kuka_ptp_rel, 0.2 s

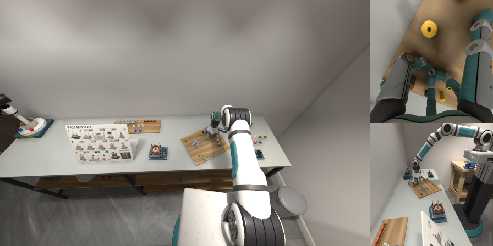R joints -4 73 67 0 39 -104, 698 45 858, 0 0 -100, -31 95 0, 10, tips 0 -13 132, 109 -35 133, 8 11 132, -8 10 132, -109 -35 133. Torso joints 866. Base. Camera 21 197 1808, 64 8 -76, 12 -99 0

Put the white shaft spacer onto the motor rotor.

PTP_REL {A1 -0.07, A2 -0.54, A3 0.45, A4 -0.01, A5 0.08, A6 0.08}
GRIP(0.0)
SET_thumb({thumb_x 0.0, thumb_y 0.9, thumb_z 0.4})
SET_index({index_x -5.1, index_y 1.7, index_z 3.9})
SET_little({little_x 5.0, little_y 1.6, little_z 3.8})
